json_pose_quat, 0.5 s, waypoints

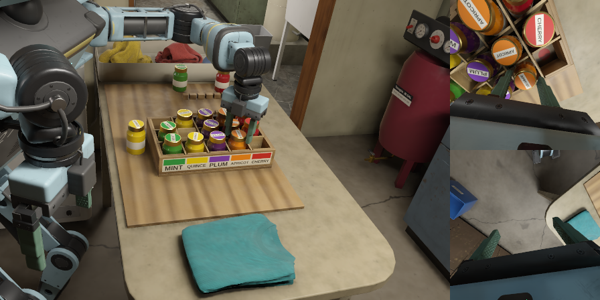R 379 -324 1040, 0 0 -100, 0 100 0, 110. L 533 282 871, 0 0 -100, 96 -26 0, 52. Base. Camera 625 -697 1470, -10 83 -55, 97 21 13
{"right": {"position": [0.379, -0.324, 1.040], "rotation": [0.001, 0.000, 1.000, 0.000], "gripper": 0.110}, "left": {"position": [0.533, 0.282, 0.871], "rotation": [0.000, 0.795, 0.607, -0.002], "gripper": 0.052}, "base": [0.000, 0.000, 0.000]}

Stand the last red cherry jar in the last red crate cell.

{"left": {"position": [0.531, 0.287, 0.899], "rotation": [0.000, 0.797, 0.604, -0.001], "gripper": 0.058}, "base": [0.000, 0.000, -0.001]}
